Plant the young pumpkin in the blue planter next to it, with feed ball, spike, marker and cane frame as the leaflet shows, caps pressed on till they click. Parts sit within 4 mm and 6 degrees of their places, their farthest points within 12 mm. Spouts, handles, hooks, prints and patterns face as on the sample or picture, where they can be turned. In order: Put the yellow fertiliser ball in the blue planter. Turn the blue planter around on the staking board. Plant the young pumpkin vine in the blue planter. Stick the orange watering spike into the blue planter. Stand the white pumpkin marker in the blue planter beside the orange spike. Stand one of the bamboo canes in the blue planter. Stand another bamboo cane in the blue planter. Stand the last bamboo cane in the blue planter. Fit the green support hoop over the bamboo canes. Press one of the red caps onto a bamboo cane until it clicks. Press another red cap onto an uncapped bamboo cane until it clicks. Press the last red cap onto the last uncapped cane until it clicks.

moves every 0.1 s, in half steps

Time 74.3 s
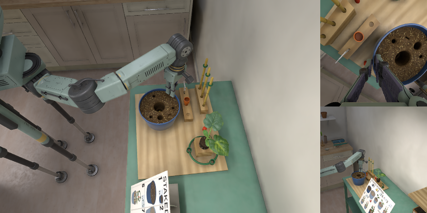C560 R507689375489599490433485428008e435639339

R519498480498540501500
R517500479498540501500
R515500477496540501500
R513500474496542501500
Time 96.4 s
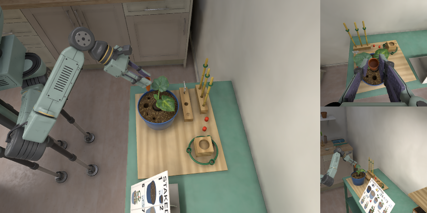C560 R480648361571570495493500400027e392645300

R476586490501464502500
R482592497501466502500
R485590500501468502500
R492574500502474501500
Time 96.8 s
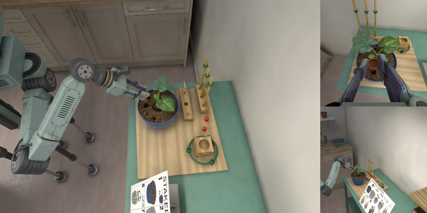C560 R476667360570570512518500402027e383667294

R496550501501486502500
R496526501500494500500
R498508501
hold
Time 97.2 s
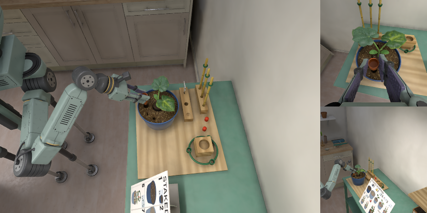C560 R476672360569570516522500402027e380675293

hold
hold
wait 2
R499520498
R499540498499500502500
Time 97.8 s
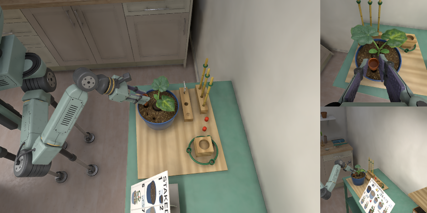C560 R476675360569571516522500402027e380676293

R500546500
R500542500500500500500
R500534500
R500526500
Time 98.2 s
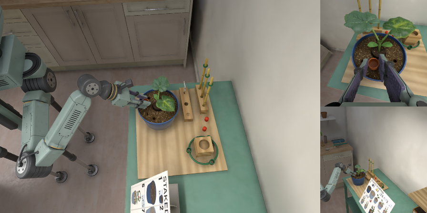C560 R476683360569571516522500402027e378682293

R500524500
R502522499499500502500
R504518501
R504522501499500504500
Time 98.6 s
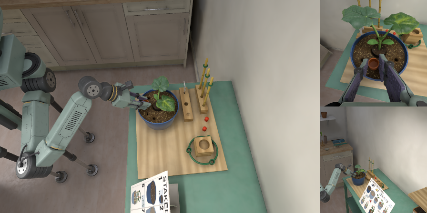C560 R476685360569570515522500402027e377684293

R504524501500500506500
R504526501
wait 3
R504518501499500504500
R502510501
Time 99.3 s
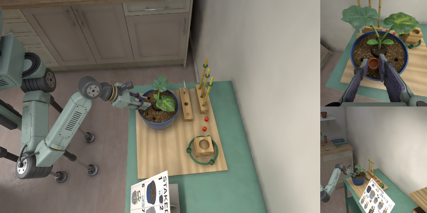C560 R476685360569570516522500402027e377684293

R502506499499500502500
R500502500
hold
hold
R500502500500500500510
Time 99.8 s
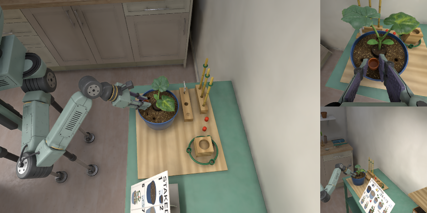C560 R476685360569571515522500402027e377683293

hold
hold
hold
hold
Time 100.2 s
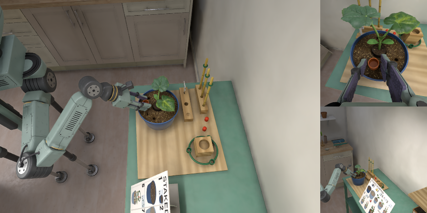C560 R476686360569571516522500402037e377684293

hold
R484484496
R471468493501502502500
R472458495501508504500
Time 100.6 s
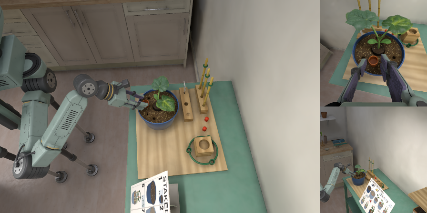C560 R472681359569571515521500402037e375682293

R479456499504516507500
R491456505509524512500
R498456507510530514500
R500458508510532514500
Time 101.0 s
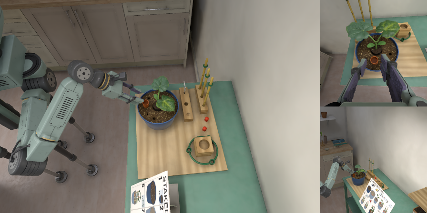C560 R470671360564576506501508400037e380669293

R503458512510534514500
R511460518510534514500
R519462526510532514500
R528466536511532516500
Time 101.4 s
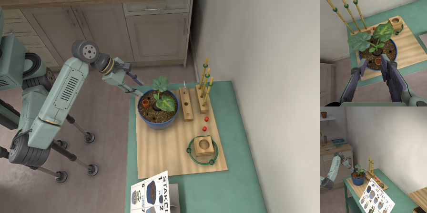C560 R473662365556583498475514404037e391652298

R539472545511532516500
R551476557510534514500
R559480563509532512500
R567482569512532513500
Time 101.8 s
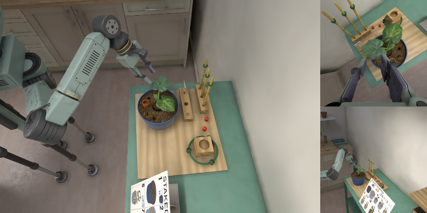C560 R485657377544589492450517415037e408637311

R566488567512532513500
R564494559509534512500
R562500552509534512500
R558510538510532514500e556500568
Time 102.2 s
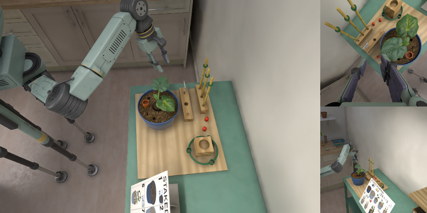C560 R498656390532594489428516432037e423630329

R555516528512532513500e552510560
R551526519511532511500
R547530512509532512500
R544538502510532514500
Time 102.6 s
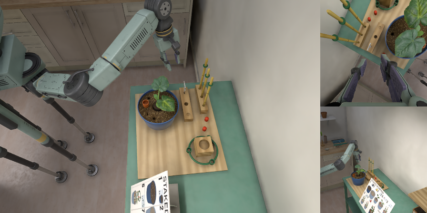C560 R509661394519598491413512453037e433633342

R542542495510532514500
R541544491510532514500
R539544489509532512500
R537546490509532512500
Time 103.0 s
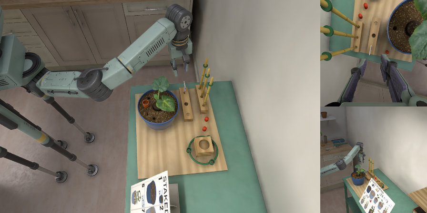C560 R518671392506600495403505477037e440638350

R537544490509530512500
R527540493506522509500
R515534496505514503500
R508520498
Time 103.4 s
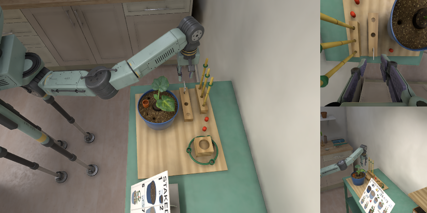C560 R523679390500600500400500492037e444643356

R502506499500502500500
R500500500
hold
hold
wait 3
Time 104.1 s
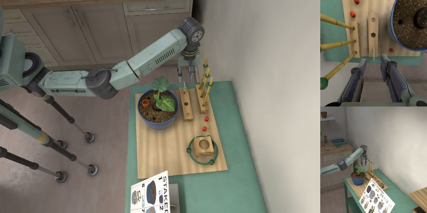C560 R523679390500600500400500492037e444644356

R500524500500498500485
R498548501
R500560500
R500554500
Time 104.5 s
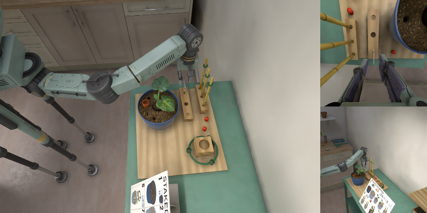C560 R523688390500600500400500491025e444648353

R500542500
R500530500
R500516500
hold
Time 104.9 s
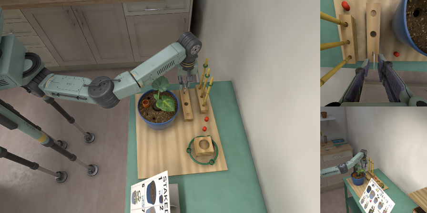C560 R523695390500600500400500491022e444651350

hold
hold
R501500502500500500478
hold
R500500500
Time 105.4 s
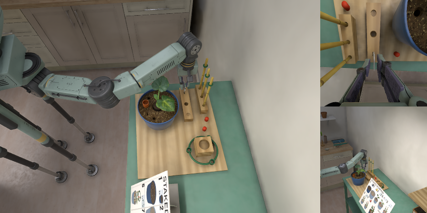C560 R523695390500600500400500491014e444651351

hold
hold
hold
hold
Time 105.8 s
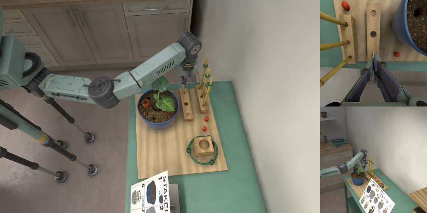C560 R523695390500600500400500491001e444651351

hold
hold
hold
hold
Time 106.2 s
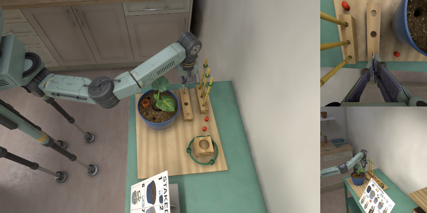C560 R523695390500600500400500491000e444651350

hold
R498476501
R496452501
R488434503
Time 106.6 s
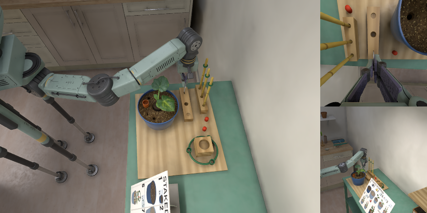C560 R523688390500600500400500491000e444649352

R476426504500500500500
R459420509
R442418514
R431420513
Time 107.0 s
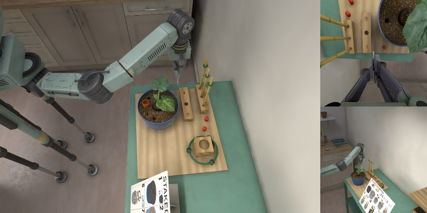C560 R513671393501600500400501491000e440640349

R425424506501498502500e470468467
R414438490501496502500e463476450
R408454473501494502500e455482435
R405476457501490502500
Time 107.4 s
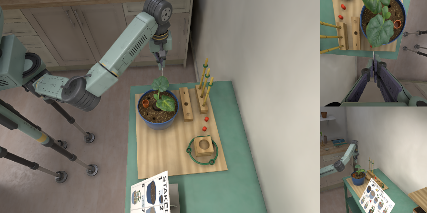C560 R494658390501600500401501488000e432634338

R410494444501488504500
R422504428501490504500e432500419
R437504414501490502500e424492426
R462502400501492502500e433502437
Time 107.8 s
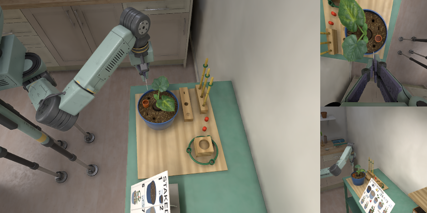C560 R478658373501600500402501480000e417633320

R488504395501494502500e448510452
R506518399501496502500e451498466
R509530412e459500472
R507540442500498500500
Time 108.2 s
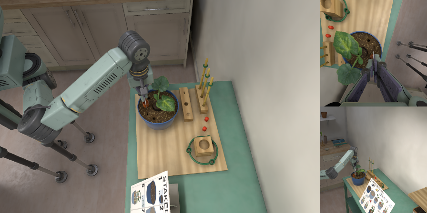C560 R479663353500600501403500477000e406634312

R504542476
R502530493
hold
hold
